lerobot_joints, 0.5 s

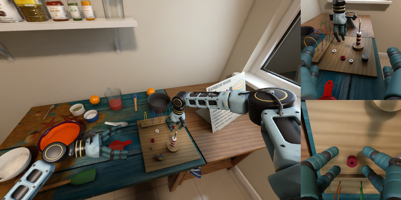R joints 93 44 -119 83 96 -64 -54, 521 -265 809, -1 0 -100, -2 100 0, 37, tips 19 -27 131, 19 26 131, -19 26 131, -19 -26 131. L joints 7 42 -23 115 104 -54 25, 416 48 937, 14 -96 -26, -99 -15 0, 112, tips 19 66 131, 19 -66 131, -19 -66 131, -19 66 131. Torso joints 679. Base. Camera 137 -19 1389, 74 -17 -65, -22 -97 0
{"right_j1.pos": 92.5, "right_j2.pos": 43.9, "right_j3.pos": -118.6, "right_j4.pos": 83.1, "right_j5.pos": 95.6, "right_j6.pos": -63.8, "right_j7.pos": -53.9, "right_grip.pos": 33, "right_thumb_x.pos": 18.6, "right_thumb_y.pos": -26.9, "right_thumb_z.pos": 131.5, "right_index_x.pos": 18.6, "right_index_y.pos": 26.4, "right_index_z.pos": 131.2, "right_middle_x.pos": -18.6, "right_middle_y.pos": 26.3, "right_middle_z.pos": 131.0, "right_ring_x.pos": -18.6, "right_ring_y.pos": -26.3, "right_ring_z.pos": 130.8, "left_j1.pos": 6.7, "left_j2.pos": 42.1, "left_j3.pos": -22.8, "left_j4.pos": 115.5, "left_j5.pos": 104.5, "left_j6.pos": -53.7, "left_j7.pos": 25.3, "left_grip.pos": 100, "left_thumb_x.pos": 18.6, "left_thumb_y.pos": 66.1, "left_thumb_z.pos": 131.1, "left_index_x.pos": 18.6, "left_index_y.pos": -66.0, "left_index_z.pos": 131.1, "left_middle_x.pos": -18.6, "left_middle_y.pos": -66.0, "left_middle_z.pos": 131.1, "left_ring_x.pos": -18.6, "left_ring_y.pos": 66.1, "left_ring_z.pos": 131.0, "t1.pos": 679.3, "forward.pos": 0.0, "left.pos": 0.0, "turn_left.pos": 0.0}

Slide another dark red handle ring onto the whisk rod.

{"right_j1.pos": 91.4, "right_j2.pos": 43.5, "right_j3.pos": -118.8, "right_j4.pos": 82.5, "right_j5.pos": 95.1, "right_j6.pos": -62.5, "right_j7.pos": -52.9, "right_grip.pos": 33, "right_thumb_x.pos": 18.6, "right_thumb_y.pos": -26.8, "right_thumb_z.pos": 131.4, "right_index_x.pos": 18.6, "right_index_y.pos": 26.9, "right_index_z.pos": 130.5, "right_middle_x.pos": -18.6, "right_middle_y.pos": 26.4, "right_middle_z.pos": 130.9, "right_ring_x.pos": -18.6, "right_ring_y.pos": -26.4, "right_ring_z.pos": 130.7, "left_j1.pos": 6.7, "left_j2.pos": 42.0, "left_j3.pos": -22.8, "left_j4.pos": 115.4, "left_j5.pos": 104.5, "left_j6.pos": -53.7, "left_j7.pos": 25.3, "left_grip.pos": 100, "left_thumb_x.pos": 18.6, "left_thumb_y.pos": 66.1, "left_thumb_z.pos": 131.0, "left_index_x.pos": 18.6, "left_index_y.pos": -66.1, "left_index_z.pos": 131.0, "left_middle_x.pos": -18.6, "left_middle_y.pos": -66.1, "left_middle_z.pos": 131.0, "left_ring_x.pos": -18.6, "left_ring_y.pos": 66.1, "left_ring_z.pos": 131.0, "t1.pos": 679.4, "forward.pos": 0.0, "left.pos": -0.1, "turn_left.pos": 0.0}
